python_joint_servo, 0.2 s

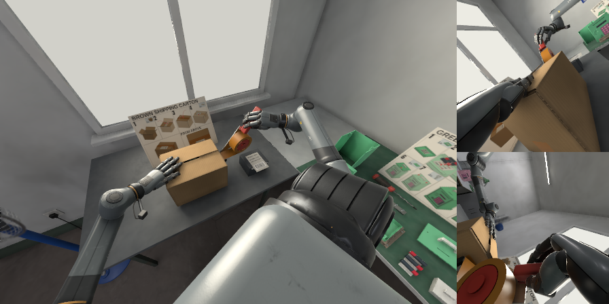R joints -18 42 43 91 131 -78 -103, 436 -512 273, 79 32 -53, 20 67 71, 16, tips 11 28 123, 25 58 123, 6 63 125, -14 60 121. L joints 29 15 -38 67 -89 41 106, 539 -121 119, 13 -45 -88, -23 86 -47, 30, tips 60 -103 74, 33 -142 97, 6 -156 98, -22 -146 95. Torso joints 739. Base. Head -45 48. Camera 103 -56 713, 48 -47 -74, -71 -71 0
right.servo_j([-0.317, 0.731, 0.756, 1.589, 2.292, -1.353, -1.804])
right.gripper.move(0.016)
right.move_thumb(0.011, 0.028, 0.123)
right.move_index(0.025, 0.058, 0.123)
right.move_middle(0.006, 0.063, 0.125)
right.move_ring(-0.014, 0.060, 0.121)
left.servo_j([0.497, 0.268, -0.671, 1.175, -1.548, 0.719, 1.849])
left.gripper.move(0.030)
left.move_thumb(0.060, -0.103, 0.074)
left.move_index(0.033, -0.142, 0.097)
left.move_middle(0.006, -0.156, 0.098)
left.move_ring(-0.022, -0.146, 0.095)
torso.move(0.739)
base.move(0.000, 0.000, 0.000)
head.move(-0.783, 0.837)

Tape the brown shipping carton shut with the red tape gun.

right.servo_j([-0.312, 0.735, 0.769, 1.612, 2.310, -1.342, -1.765])
right.gripper.move(0.001)
right.move_thumb(0.024, 0.066, 0.107)
right.move_index(0.024, 0.045, 0.117)
right.move_middle(0.006, 0.050, 0.120)
right.move_ring(-0.014, 0.052, 0.118)
left.servo_j([0.515, 0.265, -0.683, 1.146, -1.568, 0.715, 1.877])
left.gripper.move(0.026)
left.move_thumb(0.058, -0.103, 0.075)
left.move_index(0.033, -0.141, 0.098)
left.move_middle(0.006, -0.150, 0.105)
left.move_ring(-0.022, -0.143, 0.099)
